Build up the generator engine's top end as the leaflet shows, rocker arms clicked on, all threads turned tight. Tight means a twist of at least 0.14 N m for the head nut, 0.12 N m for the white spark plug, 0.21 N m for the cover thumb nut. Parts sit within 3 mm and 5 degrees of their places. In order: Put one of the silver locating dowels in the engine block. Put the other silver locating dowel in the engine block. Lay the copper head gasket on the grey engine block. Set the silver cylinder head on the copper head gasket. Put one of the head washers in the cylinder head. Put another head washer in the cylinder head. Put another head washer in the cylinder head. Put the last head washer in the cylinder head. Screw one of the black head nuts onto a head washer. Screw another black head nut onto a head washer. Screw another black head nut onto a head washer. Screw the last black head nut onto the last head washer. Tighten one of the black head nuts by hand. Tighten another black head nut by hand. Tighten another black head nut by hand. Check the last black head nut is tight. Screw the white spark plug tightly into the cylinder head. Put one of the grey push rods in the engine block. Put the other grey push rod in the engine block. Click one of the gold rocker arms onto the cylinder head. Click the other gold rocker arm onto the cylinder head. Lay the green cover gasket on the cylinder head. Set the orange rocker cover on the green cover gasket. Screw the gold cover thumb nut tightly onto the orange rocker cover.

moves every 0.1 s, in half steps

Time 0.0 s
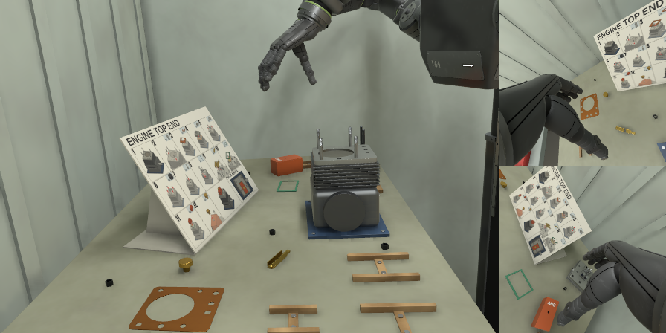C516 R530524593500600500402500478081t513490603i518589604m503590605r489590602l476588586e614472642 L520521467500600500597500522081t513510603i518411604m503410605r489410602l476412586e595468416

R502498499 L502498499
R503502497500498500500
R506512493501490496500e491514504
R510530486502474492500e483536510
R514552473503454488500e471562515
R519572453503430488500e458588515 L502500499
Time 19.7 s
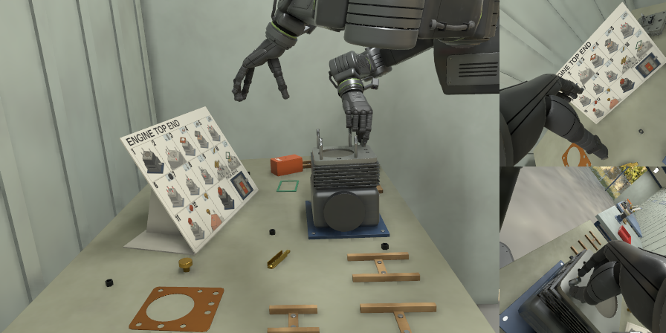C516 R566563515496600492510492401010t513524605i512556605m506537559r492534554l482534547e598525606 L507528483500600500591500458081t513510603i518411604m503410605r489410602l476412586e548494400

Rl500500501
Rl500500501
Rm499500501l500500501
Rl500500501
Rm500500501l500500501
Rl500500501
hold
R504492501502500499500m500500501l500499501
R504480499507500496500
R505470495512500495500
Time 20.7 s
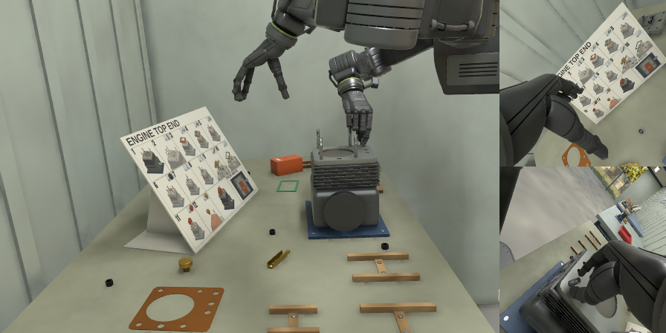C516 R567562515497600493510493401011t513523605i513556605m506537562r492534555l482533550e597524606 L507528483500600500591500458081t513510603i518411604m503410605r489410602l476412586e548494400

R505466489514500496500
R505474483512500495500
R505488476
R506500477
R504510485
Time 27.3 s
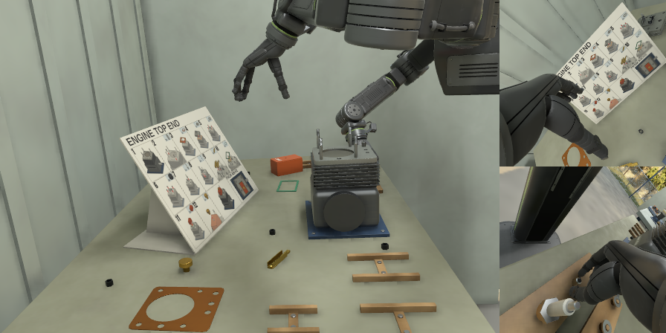C516 R582605562500600500527500404010t513523605i513556605m505537562r492534555l482533550e630531619 L507528483500600500591500458081t513510603i518411604m503410605r489410602l476412586e548494400

Rt500506500i500495500
hold
Rt500507500i501494500
Rt500507499i501494500
Rt500508499i501494500
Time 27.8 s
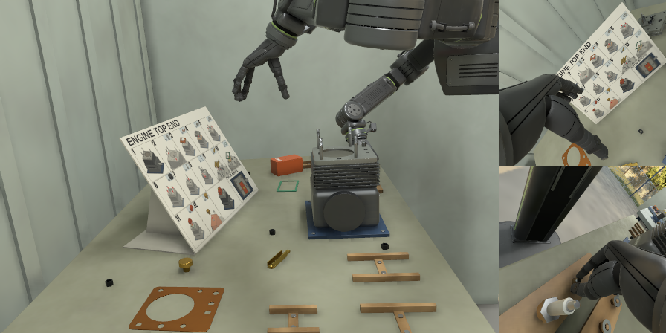C516 R582605562500600500527500404001t513529605i513549606m505537562r492534555l482533550e630531619 L507528483500600500591500458081t513510603i518411604m503410605r489410602l476412586e548494400

Rt500508499i500498500
Rt501506498i501495498
Rt501510496i501491496m500500497r500500498l501501498
R502502499
Rt501510497i502490497r500500497
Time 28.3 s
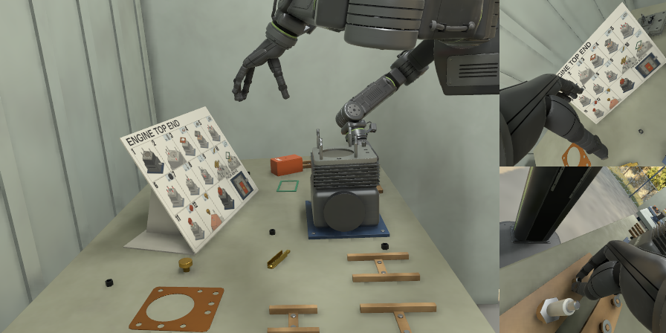C516 R582605562500600500527500404000t512530605i513548605m505537560r492534554l482533548e630531619 L507528483500600500591500458081t513510603i518411604m503410605r489410602l476412586e548494400

Rm500500497l500500498
hold
Ri501491497m500500497r500500498l500500498
hold
Rm500500498r500500498l500500498
hold
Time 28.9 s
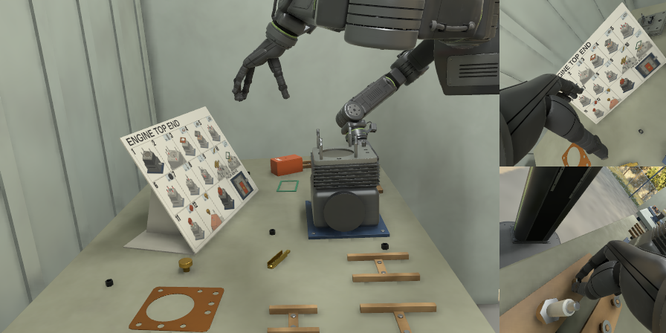C516 R582605562500600500527500404000t512530605i514548606m506537556r492534551l482534546e630531619 L507528483500600500591500458081t513510603i518411604m503410605r489410602l476412586e548494400

R502498501
R502486501m500500498r499501499l500501499
R501468498
R496440486500502500500
R489414474
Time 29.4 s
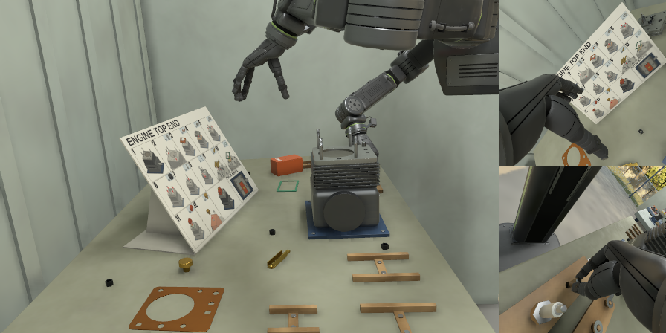C516 R582600561500600500526500404000t512530605i513548606m506537554r491535549l482534544e631530620 L507528483500600500591500458081t513510603i518411604m503410605r489410602l476412586e548494400

R482388460t502510497r500501499e476464510
R476368452501504498500e464460509
R476356445e456454509
R474352445500504500500
R474350443498504499500
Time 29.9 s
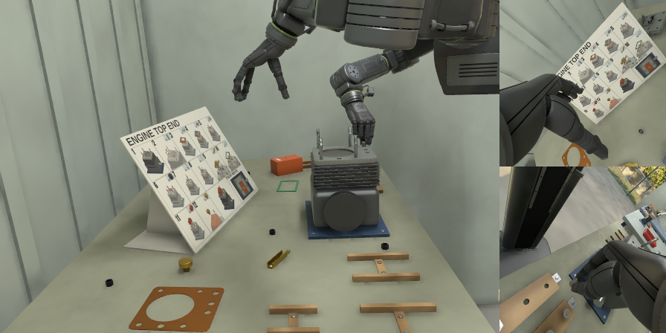C516 R577573551500600501524501403000t512530605i513548606m506537554r491535548l482534544e624522622 L507528483500600500591500458081t513510603i518411604m503410605r489410602l476412586e548494400

R474350443498504499500e434436498
R473356439498504499500e425430492
R471368434500504500500
R461400415500506500500
R450436395500508500500
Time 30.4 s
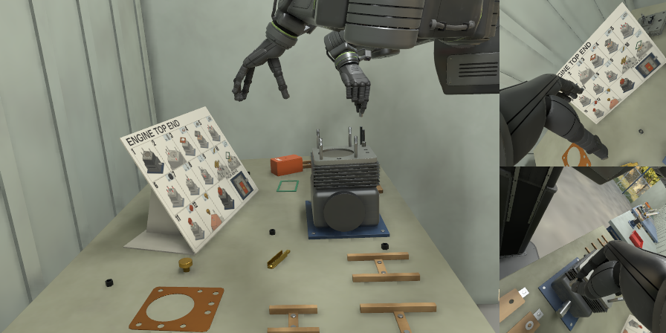C516 R570548537500600501521501402000t512530605i513548606m506537554r491535548l482534544e609510619 L507528483500600500591500458081t513510603i518411604m503410605r489410602l476412586e548494400

R441466376498508499500e380490423
R434484363498510499500e378492408
R430494356498510499500e382492394
R431500354498510501500
R432504357498510501500
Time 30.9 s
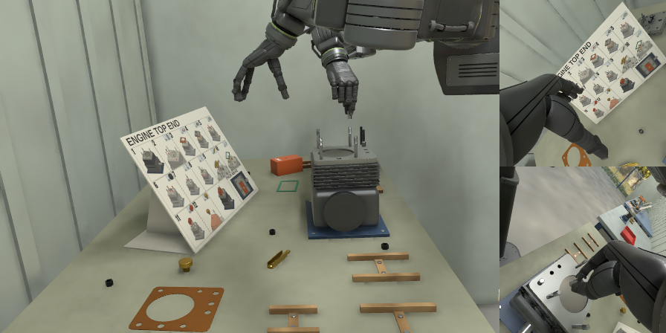C516 R558545513501600501515500401000t512530605i513548606m506537554r491535548l482534544e586508601 L507528483500600500591500458081t513510603i518411604m503410605r489410602l476412586e548494400

R436514366499510504500
R446536387499508504500
R461560416499506504500
R477568450
R490560476e495530474
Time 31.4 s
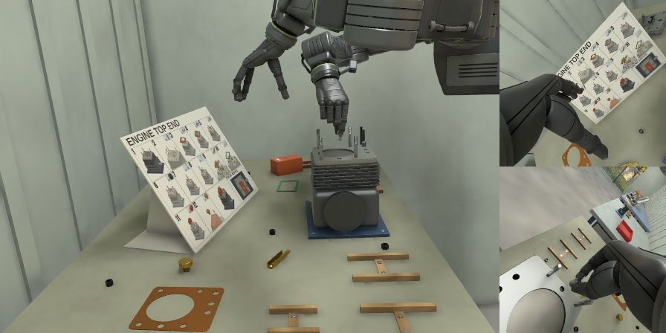C516 R548554491501600501510500401000t512530605i513548606m506537554r491535548l482534544e575512581 L507528482500600500591500458081t513510603i518411604m503410605r489410602l476412586e548494400

R496540493499502502500e500516492
R501522498
hold
hold
hold
hold
